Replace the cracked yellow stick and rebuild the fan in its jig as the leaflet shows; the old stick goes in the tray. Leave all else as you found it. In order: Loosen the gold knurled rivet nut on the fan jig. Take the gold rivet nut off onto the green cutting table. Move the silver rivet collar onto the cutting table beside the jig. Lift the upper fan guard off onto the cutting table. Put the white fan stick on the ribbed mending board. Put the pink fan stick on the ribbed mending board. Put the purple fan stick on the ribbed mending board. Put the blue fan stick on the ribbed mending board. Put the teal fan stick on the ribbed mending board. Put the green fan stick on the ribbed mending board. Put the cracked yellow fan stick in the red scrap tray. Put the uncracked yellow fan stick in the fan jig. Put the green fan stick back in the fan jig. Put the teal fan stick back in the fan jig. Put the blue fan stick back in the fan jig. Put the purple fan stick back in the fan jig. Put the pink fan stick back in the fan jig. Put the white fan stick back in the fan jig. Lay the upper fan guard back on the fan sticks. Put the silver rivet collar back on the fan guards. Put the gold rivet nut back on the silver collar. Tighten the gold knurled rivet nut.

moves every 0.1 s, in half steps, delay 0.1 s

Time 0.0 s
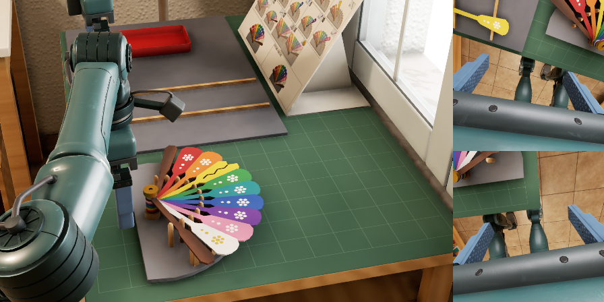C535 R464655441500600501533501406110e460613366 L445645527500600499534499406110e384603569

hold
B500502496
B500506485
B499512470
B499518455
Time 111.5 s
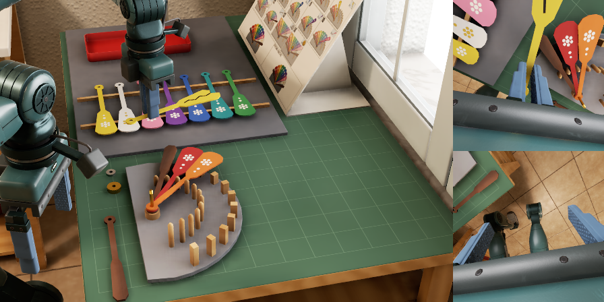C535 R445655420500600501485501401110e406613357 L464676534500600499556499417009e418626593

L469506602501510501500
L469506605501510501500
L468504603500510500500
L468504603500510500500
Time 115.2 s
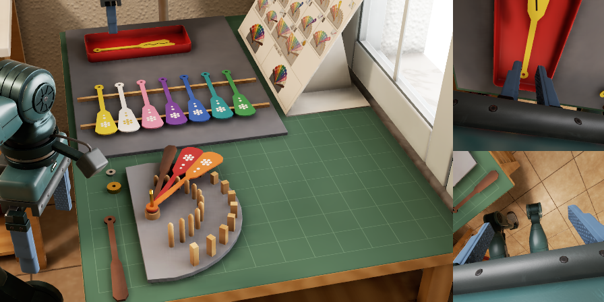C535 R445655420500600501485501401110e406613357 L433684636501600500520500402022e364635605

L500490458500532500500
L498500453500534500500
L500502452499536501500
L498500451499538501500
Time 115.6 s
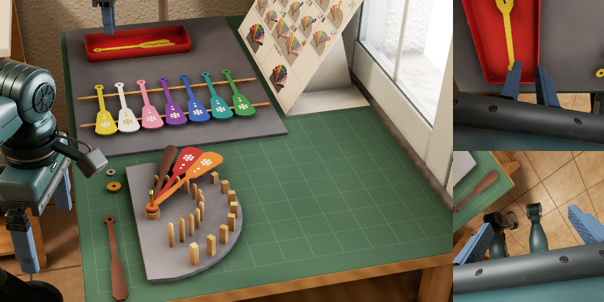C535 R445655420500600501485501401110e406613357 L433682626500600500492500400022e361635605

L498500451500536500500e489508497
L500500452499536499500
L500502452497536500500
L498502451499536501500
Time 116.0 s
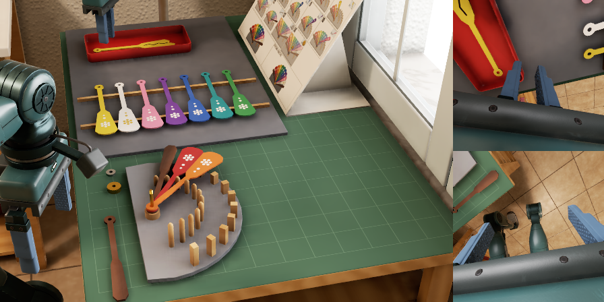C535 R445655420500600501485501401110e406613357 L432682616500600500468500405022e359636604

L498500451499538501500
L498500451500538500500
L498500451500536500500
L500500452497536500500e500504500
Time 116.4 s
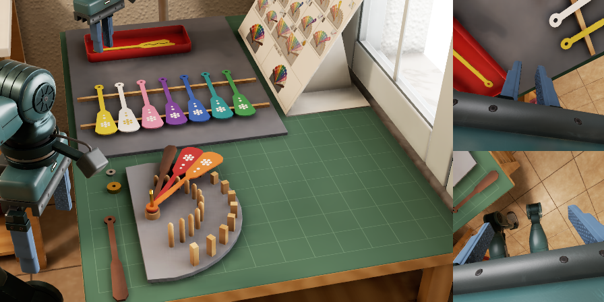C535 R445655420500600501485501401110e406613357 L432682604500600501440501420022e357635604

L501500450497536500500e503510500
L501500450500536500500
L500500452500538500500
L498502451499538501500
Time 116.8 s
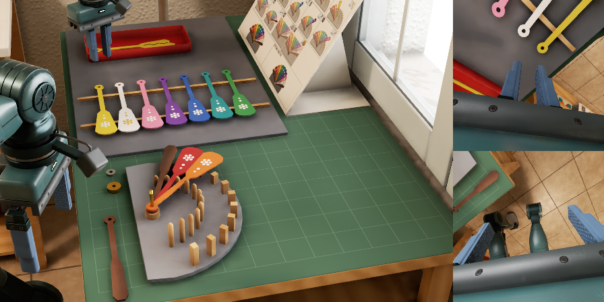C535 R445655420500600501485501401110e406613357 L432682593500600500420500440022e358636604

L498500451499536501500
L498500453500536500500
L498502453499534499500
L500514460499528499500
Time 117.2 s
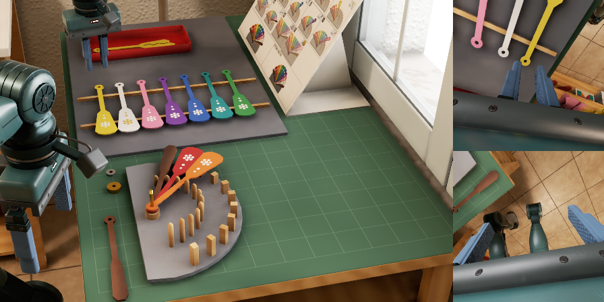C535 R445655420500600501485501401110e406613357 L431683582500600500407500464022e360635605

L500532472500522500500e507504501
L498542482499514501500
L500540492
L500528497500502500500
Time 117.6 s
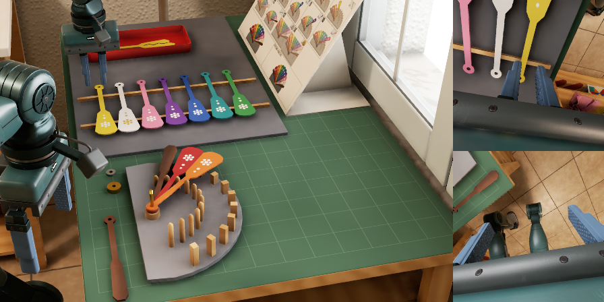C535 R445655420500600501485501401110e406613357 L431689578500600500403500475022e361635605

L500512500
hold
hold
L501506501
L506514503
